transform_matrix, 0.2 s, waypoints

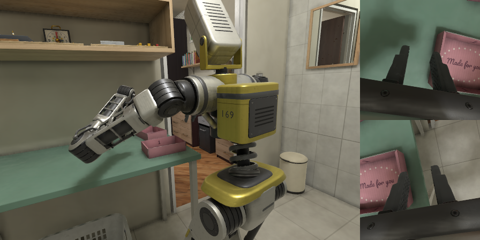R 416 -127 155, 50 -1 -86, -15 -99 -7, 34. L 467 211 156, 49 -14 -86, -15 -99 7, 32. Base. Camera -424 482 372, 82 -53 -20, -55 -83 -5
right matrix: 0.852 -0.146 0.503 0.416 -0.161 -0.987 -0.014 -0.127 0.499 -0.069 -0.864 0.155; gripper: 0.034
left matrix: 0.859 -0.151 0.489 0.467 -0.095 -0.986 -0.137 0.211 0.503 0.071 -0.861 0.156; gripper: 0.032
base: 0.000 0.000 0.000

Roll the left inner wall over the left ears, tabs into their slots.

right matrix: 0.852 -0.146 0.503 0.415 -0.161 -0.987 -0.014 -0.126 0.499 -0.069 -0.864 0.155
left matrix: 0.859 -0.151 0.489 0.466 -0.095 -0.986 -0.137 0.211 0.503 0.071 -0.861 0.155
